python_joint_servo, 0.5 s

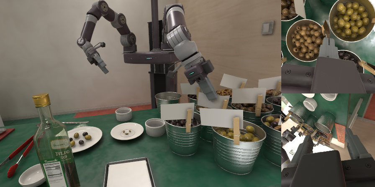R joints 3 32 22 96 62 56 -14, 456 -45 270, -3 73 -68, -61 -55 -57, 72. L joints 30 70 5 47 145 -58 -101, 514 571 201, -16 47 -87, 99 4 -16, 1. Torso joints 769. Camera 1052 690 376, -75 -60 -29, -61 79 -7
right.servo_j([0.051, 0.567, 0.380, 1.671, 1.075, 0.977, -0.250])
right.gripper.move(0.072)
left.servo_j([0.515, 1.216, 0.079, 0.818, 2.532, -1.016, -1.763])
left.gripper.move(0.001)
torso.move(0.769)

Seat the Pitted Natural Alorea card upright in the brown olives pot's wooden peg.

left.servo_j([0.516, 1.220, 0.077, 0.813, 2.534, -1.019, -1.766])
left.gripper.move(0.022)
